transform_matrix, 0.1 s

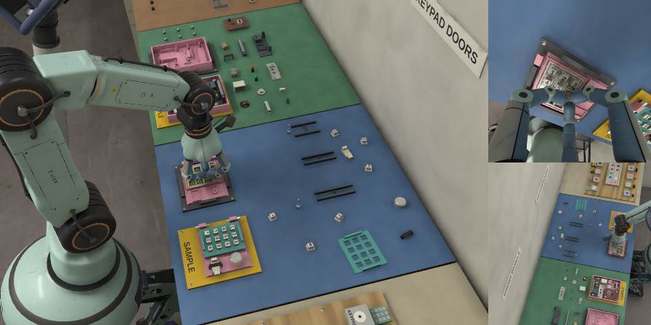R 271 87 37, 0 1 -100, 0 -100 -1, 7, tips 0 -12 133, 10 5 133, -11 6 133. Base. Camera 239 -706 936, 10 66 -74, 97 -22 -6
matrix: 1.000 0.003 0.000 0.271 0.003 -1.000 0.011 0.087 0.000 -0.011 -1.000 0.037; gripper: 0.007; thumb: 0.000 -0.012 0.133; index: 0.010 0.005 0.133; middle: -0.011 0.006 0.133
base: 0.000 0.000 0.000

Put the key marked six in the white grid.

matrix: 1.000 0.003 -0.006 0.272 0.003 -1.000 -0.005 0.087 -0.006 0.005 -1.000 0.028; gripper: 0.000; thumb: 0.000 -0.007 0.129; index: 0.002 0.001 0.126; middle: -0.003 0.001 0.127
